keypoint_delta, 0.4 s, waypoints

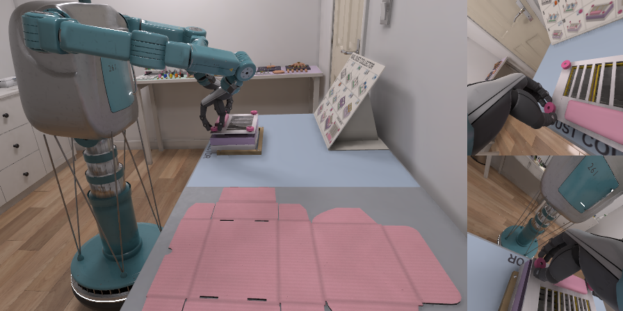R -85 325 1032, -1 100 1, -91 -1 41, 23, tips 15 28 125, 24 64 126, 6 66 126. L -61 326 1229, 0 100 0, -70 0 -72, 23, tips 15 -27 124, 24 -64 126, 6 -65 125. Base. Camera 418, -2 39 92, 100 6 0

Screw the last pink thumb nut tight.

R500501501483500505518501490t502518494i499492497m499492497 L500501500515501515486501485t502475492i498514495m499512495 B500500500
